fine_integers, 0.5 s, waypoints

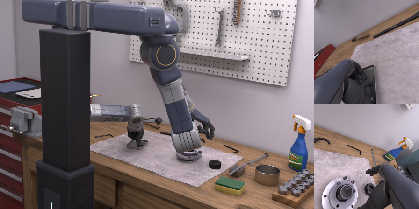R 473 -138 111, 0 0 -100, 82 -57 0, 96, tips 15 -12 123, 23 104 125, 6 106 125, -10 40 66, -21 39 60. L 450 155 4, 10 7 -99, -79 -60 -12, 8, tips 18 -29 106, 18 -62 107, 7 -43 74, -10 -40 66, -21 -39 59. Base. Camera -932 -956 677, 78 57 -26, 60 -80 4
47300,-13769,11056,-27789,-14598,50,9600,1512,-1206,12300,2331,10360,12501,602,10595,12490,-1003,3994,6597,-2138,3851,5975,45044,15454,388,-27125,13576,-846,817,1809,-2947,10623,1800,-6211,10743,651,-4317,7366,-998,-4000,6595,-2120,-3933,5933,0,0,0

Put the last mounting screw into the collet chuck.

47322,-13752,11051,-27791,-14599,65,9600,1506,-1120,12354,2325,10589,12404,609,10617,12487,-1006,3996,6592,-2106,3855,5974,44878,15705,345,-27113,13567,-847,1017,1737,-2818,10677,1798,-6189,10730,574,-4359,7306,-1012,-3989,6498,-2094,-3907,5951,-41,-1,-1
